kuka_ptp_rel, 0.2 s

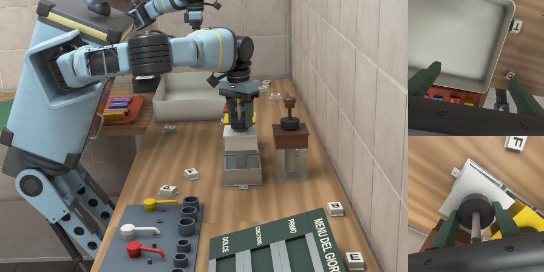R joints 131 44 -108 100 -79 82 6, 519 -240 176, 0 0 -100, -72 69 0, 54. L joints 123 78 -73 117 104 -112 41, 383 404 291, 0 0 -100, -2 -100 0, 110. Torso joints 424. Base. Camera 481 -1792 684, -4 94 -33, 100 2 -6

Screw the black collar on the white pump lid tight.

R: PTP_REL {A1 0.68, A2 -0.36, A3 -1.47, A4 -0.11, A5 0.46, A6 -0.89, A7 23.45}
R: GRIP(48.2)
L: PTP_REL {A1 -0.25, A2 0.03, A3 -0.18, A4 0.03, A5 -0.15, A6 0.23, A7 -0.07}
SET_torso({t1 1.3})
